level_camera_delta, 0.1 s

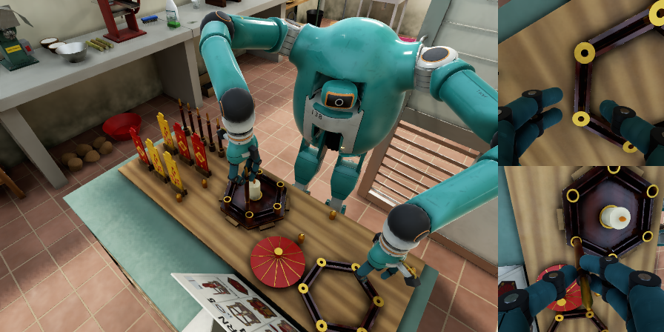R -22 546 514, 4 100 6, 66 -7 75, 4, tips 0 -12 146, 12 7 146, -12 10 148. L 300 693 307, 1 100 1, -94 1 -33, 36, tips 0 27 145, 12 -26 147, -12 -26 147. Base. Camera 776, -2 70 71, 100 2 0

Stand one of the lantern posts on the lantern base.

R501506492499500500496t500503499i500500500m500496499 L500500500500500500499t500499500i500500500m500500500 B500500500
